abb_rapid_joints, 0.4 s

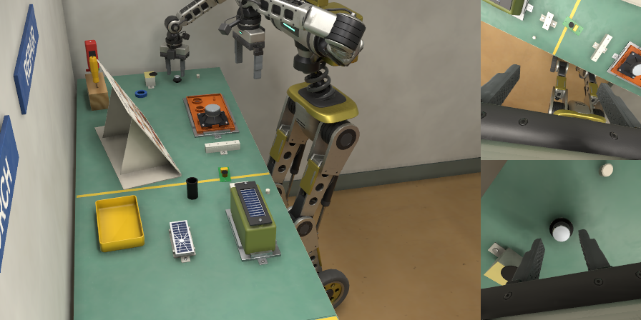R joints 66 90 -96 85 -87 60 -53, 315 -566 44, 0 0 -100, -74 67 0, 50. L joints 134 48 -105 112 124 -97 62, 356 190 385, 0 0 -100, 0 -100 0, 110. Torso joints 450. Base. Camera 1064 1606 1090, -37 -75 -54, -90 43 1
T_ROB_R: MoveAbsJ [66.3,90.0,-96.1,84.9,-87.2,60.4,-53.4], vmax, fine, tool0;
T_ROB_R: g_MoveTo 49.9;
T_ROB_L: MoveAbsJ [134.3,48.4,-105.3,111.7,123.5,-96.9,61.5], vmax, fine, tool0;
T_ROB_L: g_MoveTo 110.0;
Set_torso [450.2];
Set_base [0.0,0.0,0.0];

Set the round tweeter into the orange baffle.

T_ROB_R: MoveAbsJ [63.9,88.7,-97.7,82.9,-86.1,56.4,-54.5], vmax, fine, tool0;
T_ROB_L: MoveAbsJ [134.4,48.5,-105.3,111.8,123.5,-96.9,61.6], vmax, fine, tool0;
